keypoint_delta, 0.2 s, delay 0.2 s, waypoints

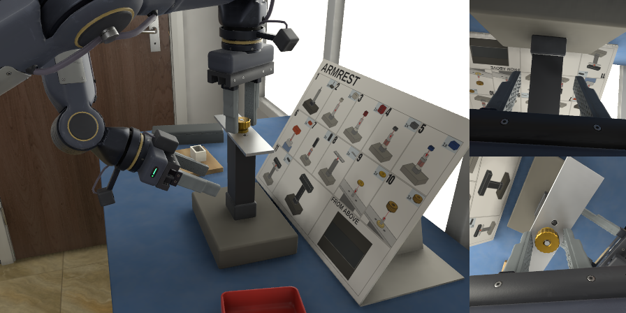R 12 252 685, 0 100 0, -64 0 -77, 38. L -49 350 668, 83 50 26, -30 0 95, 66. Base. Camera 467, 0 42 91, 100 0 0

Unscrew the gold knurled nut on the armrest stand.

R500499500516501476482501523 L500500500 B500500500
